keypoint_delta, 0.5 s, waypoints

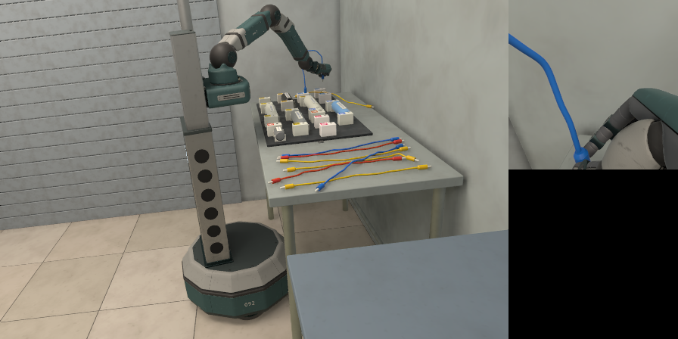R 351 429 2301, 1 61 79, 100 -6 3, 1, tips 15 36 125, 16 60 125, 7 45 63. Base. Camera 1371, -4 39 92, 100 10 0

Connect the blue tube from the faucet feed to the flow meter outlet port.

R497526504504495503495496503t502517494i503484494m500500500 B500500500
